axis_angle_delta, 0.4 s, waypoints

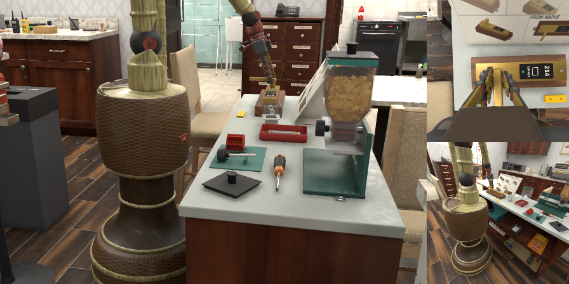R 421 386 875, 33 10 -94, 30 -95 1, 24. Base. Camera 1109 -1416 1241, -45 83 -33, 88 48 0

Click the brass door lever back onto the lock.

position: 0.0 0.0 0.0; gripper: 4.6
